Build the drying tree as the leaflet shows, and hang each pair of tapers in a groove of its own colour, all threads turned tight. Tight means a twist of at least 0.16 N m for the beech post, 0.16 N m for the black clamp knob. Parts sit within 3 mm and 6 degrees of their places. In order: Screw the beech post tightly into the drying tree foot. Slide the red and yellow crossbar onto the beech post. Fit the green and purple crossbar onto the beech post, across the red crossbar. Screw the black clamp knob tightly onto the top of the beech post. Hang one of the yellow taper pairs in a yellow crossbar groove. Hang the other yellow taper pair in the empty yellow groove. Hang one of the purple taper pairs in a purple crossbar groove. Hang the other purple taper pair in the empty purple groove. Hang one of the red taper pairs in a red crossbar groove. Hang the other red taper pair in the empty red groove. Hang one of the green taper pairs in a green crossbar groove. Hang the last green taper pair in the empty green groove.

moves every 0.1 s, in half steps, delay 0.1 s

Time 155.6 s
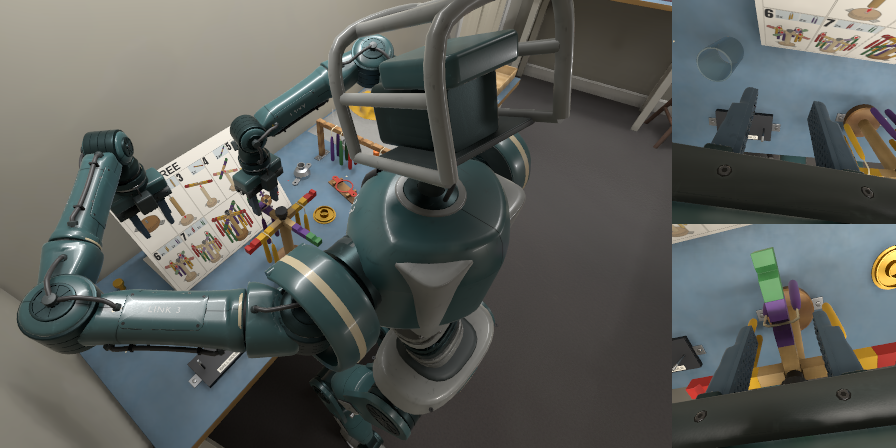C550 R452663402499600501561499580050e517590437 L398653374500600501569500572046e412606301

R539494589498500498500
R542514602
R544518604
R543518600
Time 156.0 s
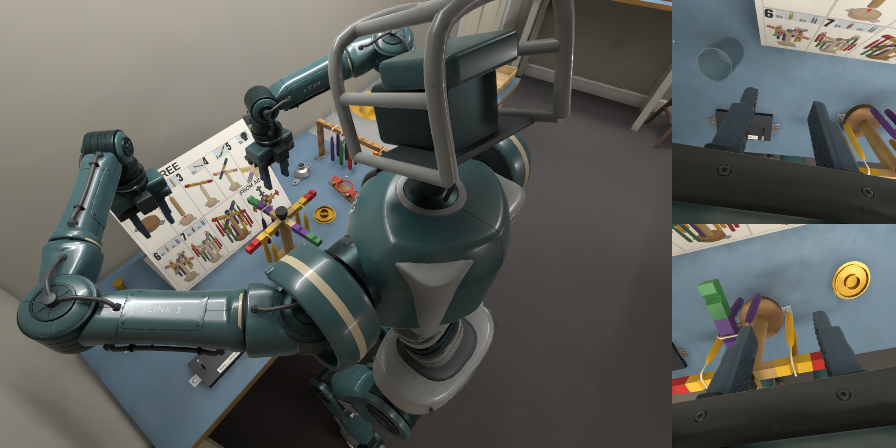C550 R459659420500600501561500579050e528588446 L398653374500600500569500572046e412606301

R542518602
R542516602
R542516602
R542516602e550512522
